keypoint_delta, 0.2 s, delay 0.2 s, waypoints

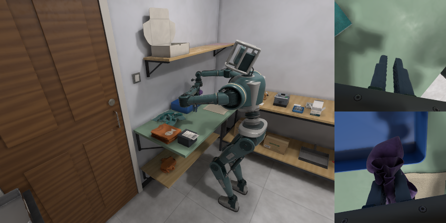R 311 641 1777, 1 100 0, 56 -1 83, 14. L 216 675 1386, 0 100 -1, 86 0 -51, 12. Base. Camera 806, -3 43 90, 100 7 0

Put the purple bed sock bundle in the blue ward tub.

R484555530483500522483499510 L500500500499500499499500499 B500500500
